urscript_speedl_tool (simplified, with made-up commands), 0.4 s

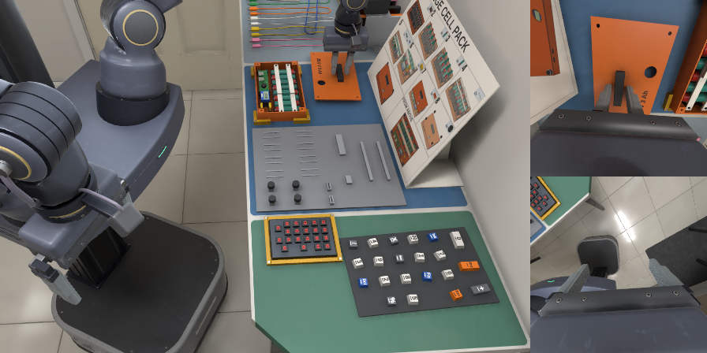R -209 500 276, 0 100 0, -40 0 -92, 110. L 214 743 994, 0 100 0, -100 0 0, 26. Base. Camera 777, 1 77 63, 100 -1 0

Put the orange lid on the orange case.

right: speedl(in_tool([0.000, 0.000, 0.000, 0.00, 0.00, 0.00]), a=5)
right: rq_move(0)
left: speedl(in_tool([0.000, 0.001, 0.006, -0.01, 0.00, 0.00]), a=5)
left: rq_move(195)
set_base([0.000, 0.000, 0.000])
